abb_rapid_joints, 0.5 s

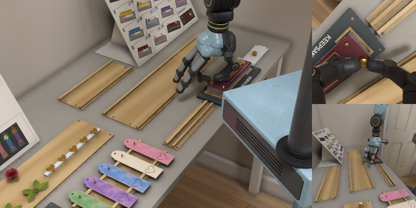R joints -11 29 -3 139 17 12 -85, 473 75 50, 1 4 -100, 21 98 4, 8, tips 0 -18 158, 30 107 171, 0 14 161, -30 102 173. Torso joints 516. Camera -551 719 853, 73 -33 -60, -41 -91 -1
MoveAbsJ [-11.4,28.8,-2.7,139.3,16.7,11.6,-85.3], vmax, fine, tool0;
g_MoveTo 7.8;
Set_thumb [0.0,-17.6,158.4];
Set_index [30.3,107.0,170.6];
Set_middle [0.0,13.5,160.8];
Set_ring [-30.3,101.8,172.9];
Set_torso [516.1];

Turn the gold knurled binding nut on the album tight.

MoveAbsJ [-5.4,28.8,3.6,138.5,1.4,13.2,-103.8], vmax, fine, tool0;
g_MoveTo 12.7;
Set_thumb [0.0,-19.7,158.5];
Set_index [30.3,114.8,165.1];
Set_middle [0.0,17.0,160.8];
Set_ring [-30.3,108.4,169.3];
